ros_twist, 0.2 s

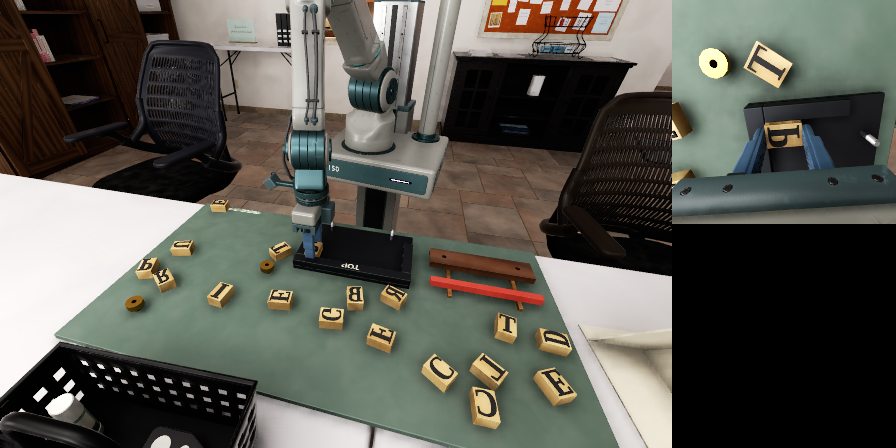R 463 13 50, -1 0 -100, -99 -16 1, 41. Base. Camera 928 263 476, -75 -32 -57, -40 92 1

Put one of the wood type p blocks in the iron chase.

twist: {linear: {x: 0.000, y: 0.000, z: 0.000}, angular: {x: 0.00, y: 0.00, z: 0.00}}
gripper: {position: 0.031}
cmd_vel: {linear: {x: 0.000, y: 0.000}, angular: {z: 0.00}}
